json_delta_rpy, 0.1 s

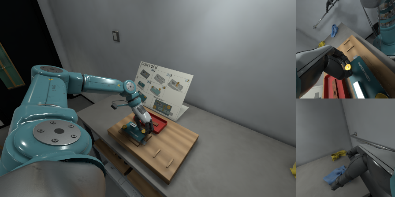R 425 -269 226, 36 77 -53, 92 -38 6, 96, tips 15 -12 123, 21 106 124, 4 106 125. L 361 446 86, 0 0 -100, -31 95 0, 21, tips 15 -29 124, 24 -65 125, 7 -65 126. Base. Head 55 34. Camera 124 72 571, 48 68 -55, 82 -58 0

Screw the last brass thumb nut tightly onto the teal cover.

{"left": {"rotation": {"roll": 0.0, "pitch": 0.0, "yaw": -7.8}, "grip": 0.04, "thumb": {"thumb_x": 0.1, "thumb_y": -4.9, "thumb_z": -1.0}, "index": {"index_x": -0.5, "index_y": 2.4, "index_z": -0.5}, "middle": {"middle_x": -1.0, "middle_y": 2.6, "middle_z": -1.2}}}
